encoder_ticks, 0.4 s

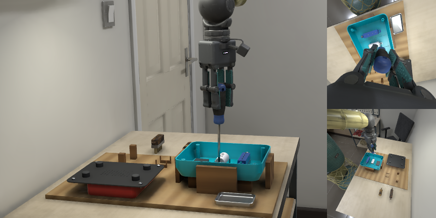R joints 145 15 54 108 -39 -66 101, 598 73 1086, 0 1 -100, 60 80 1, 31. Torso joints 527. Base. Camera 395 1362 1339, 25 -95 -20, -97 -25 -4
3701,2215,2664,3273,1600,1296,3198,31,527,0,0,2048

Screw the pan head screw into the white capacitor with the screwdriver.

3770,2155,2572,3271,1703,1352,3596,0,528,0,0,2048
